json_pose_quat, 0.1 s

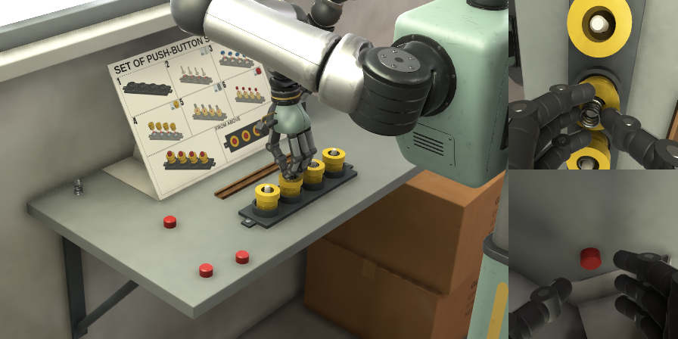R 689 -258 62, 12 49 -86, -95 32 5, 37, tips 0 -28 145, 23 26 146, 0 26 147, -23 26 147. L 415 37 81, -14 0 -99, 99 1 -14, 15, tips 0 15 144, 23 -8 145, 0 -18 148, -23 -7 144. Base. Camera -557 1239 942, 58 -65 -49, -73 -68 3
{"right": {"position": [0.689, -0.258, 0.062], "rotation": [0.198, -0.559, 0.787, 0.170], "gripper": 0.037, "thumb": [0.000, -0.028, 0.145], "index": [0.023, 0.026, 0.146], "middle": [0.000, 0.026, 0.147], "ring": [-0.023, 0.026, 0.147]}, "left": {"position": [0.415, 0.037, 0.081], "rotation": [0.050, -0.702, -0.709, 0.048], "gripper": 0.015, "thumb": [0.000, 0.015, 0.144], "index": [0.023, -0.008, 0.145], "middle": [0.000, -0.018, 0.148], "ring": [-0.023, -0.007, 0.144]}, "base": [0.000, 0.000, 0.000]}

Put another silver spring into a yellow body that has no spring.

{"right": {"middle": [0.000, 0.026, 0.146], "ring": [-0.023, 0.027, 0.147]}, "left": {"position": [0.415, 0.037, 0.080], "rotation": [0.049, -0.702, -0.709, 0.048], "gripper": 0.016, "index": [0.023, -0.010, 0.145], "ring": [-0.023, -0.009, 0.144]}}
